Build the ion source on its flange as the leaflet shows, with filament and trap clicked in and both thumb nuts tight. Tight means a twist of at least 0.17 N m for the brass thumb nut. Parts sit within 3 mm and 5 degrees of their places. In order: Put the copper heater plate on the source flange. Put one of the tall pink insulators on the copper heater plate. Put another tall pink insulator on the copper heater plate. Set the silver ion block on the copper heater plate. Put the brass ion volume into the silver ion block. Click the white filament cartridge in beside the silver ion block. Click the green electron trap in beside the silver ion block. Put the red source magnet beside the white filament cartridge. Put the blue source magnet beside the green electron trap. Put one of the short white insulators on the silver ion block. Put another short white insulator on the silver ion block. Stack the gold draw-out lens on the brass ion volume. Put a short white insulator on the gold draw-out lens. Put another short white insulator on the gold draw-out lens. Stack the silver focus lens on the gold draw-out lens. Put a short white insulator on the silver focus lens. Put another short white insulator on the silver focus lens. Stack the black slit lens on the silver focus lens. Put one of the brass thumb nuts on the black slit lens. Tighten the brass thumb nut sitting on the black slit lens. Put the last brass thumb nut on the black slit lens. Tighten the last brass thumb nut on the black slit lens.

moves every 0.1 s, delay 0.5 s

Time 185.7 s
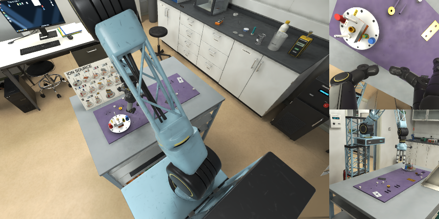C552 R459695408500600500541500591024t500475658i530624657m500523660r470624658e472529347

R549507534
R549507534
R549508533500501500500
R550507533
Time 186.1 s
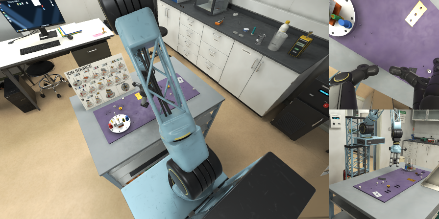C552 R482699423500600499541501591024t500475658i530624657m500523660r470624658e482533359

R550508533
R549507534
R549507533
R549507534
